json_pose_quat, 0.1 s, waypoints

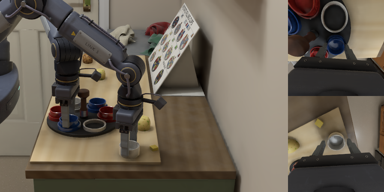R 569 -367 39, 0 0 -100, -31 -95 0, 72. L 386 -225 50, 0 0 -100, -15 -99 0, 57. Base. Camera 532 -1518 682, 6 92 -39, 100 -5 3
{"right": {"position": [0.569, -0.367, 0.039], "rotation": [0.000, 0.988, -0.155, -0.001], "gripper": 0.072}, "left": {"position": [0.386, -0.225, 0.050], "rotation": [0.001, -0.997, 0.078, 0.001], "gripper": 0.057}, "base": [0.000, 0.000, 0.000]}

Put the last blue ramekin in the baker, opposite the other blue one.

{"right": {"position": [0.569, -0.367, 0.040], "rotation": [0.001, 0.988, -0.154, 0.000], "gripper": 0.052}, "left": {"position": [0.385, -0.224, 0.050], "gripper": 0.067}}
